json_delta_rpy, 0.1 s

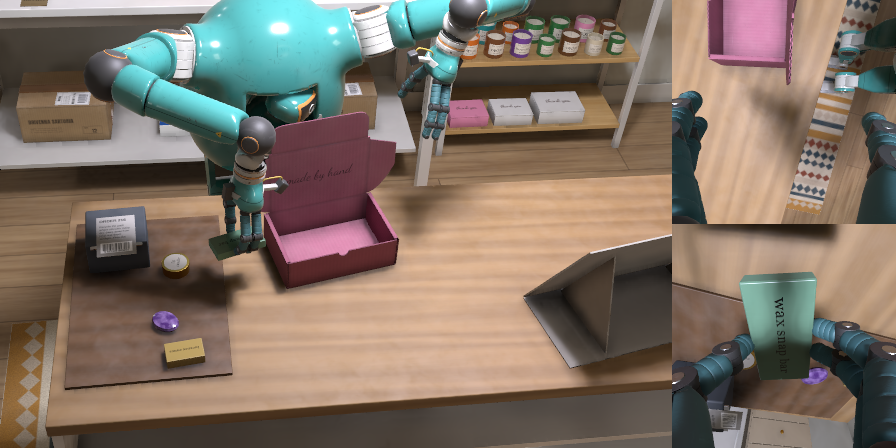R 527 -186 121, 4 -17 -98, 98 19 0, 45, tips 0 -33 146, 12 29 147, -12 29 146. L 401 218 268, 3 -35 -94, -100 -5 -1, 126, tips 0 75 145, 12 -74 147, -12 -74 147. Base. Camera 1855 -446 1373, -70 24 -67, 29 96 5

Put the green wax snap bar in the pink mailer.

{"right": {"position": {"x": -5.5, "y": 23.0, "z": 0.3}, "rotation": {"roll": 0.1, "pitch": 0.1, "yaw": -1.1}, "grip": 0.24}}
